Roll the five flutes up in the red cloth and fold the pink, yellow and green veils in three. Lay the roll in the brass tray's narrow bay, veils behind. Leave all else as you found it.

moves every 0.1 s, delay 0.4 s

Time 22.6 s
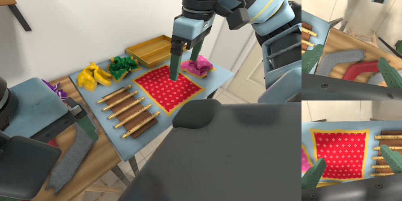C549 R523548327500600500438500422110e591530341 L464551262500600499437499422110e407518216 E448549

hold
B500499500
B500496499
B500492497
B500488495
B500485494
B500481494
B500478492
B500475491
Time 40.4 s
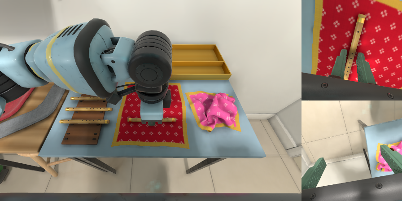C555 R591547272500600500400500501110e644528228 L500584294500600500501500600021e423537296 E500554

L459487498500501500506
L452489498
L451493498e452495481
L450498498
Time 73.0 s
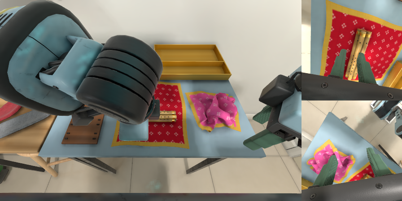C555 R551558275500600500439500421053e626525265 L492574288500596527501473596023e418526295 E500554

R477516502500484500500 L487502493493500500500
R476520502500483500493 L485505492493500500500
R476526502500483500500 L483510490493500501500
R477530501500483501494 L482514489492500501500e481509493
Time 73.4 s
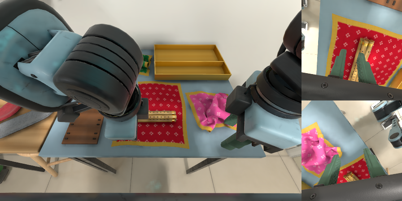C555 R540563275500600500460500408041e617526275 L487574285501598518501482598023e412527293 E500554

R480529501500485501500 L484515490493500500500
R485524501500488500500 L487513492495500500503
R492513501500493500500 L492508495497500500500
R497504500
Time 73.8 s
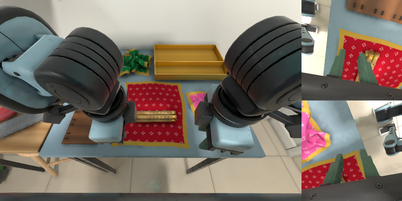C555 R529573276500600500484500401029e607531283 L480577281500600507501493600026e406530291 E500554

R500500500
hold
hold
hold
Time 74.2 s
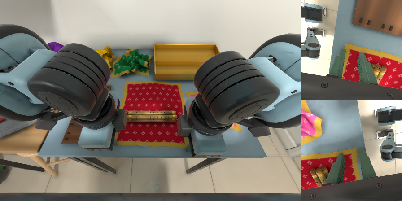C555 R524581276500600499499499400028e600538286 L475581278500600500501500600026e399534288 E500554

hold
R499502502 L500502501
R499503503 L500505501
R498504504 L500507501
R498505504 L501507501
R499505502 L501507501
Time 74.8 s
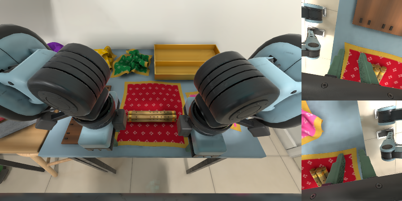C555 R524581277500600500499500400028e600538286 L475581279500600500501500600029e399534288 E500554

R499504501 L500506500
R499504501 L500505500
R500504501 L500504500
R500503500 L500503500
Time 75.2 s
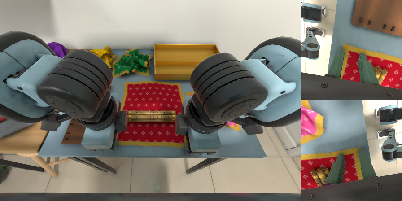C555 R523583278500600500499500400028e600539286 L476584279500600500501500600029e399536288 E500554

R500502500 L500502500
hold
hold
L500500500
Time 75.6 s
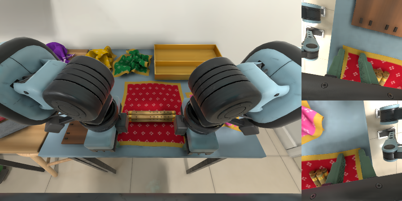C555 R523585278500600500499500400028e600541286 L476586279500600500501500600029e399537288 E500554

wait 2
R500501500 L500501500
R500502500 L500502500
R500503500 L500503500
L500503500500500500497
R500503500
L500502500500500500490
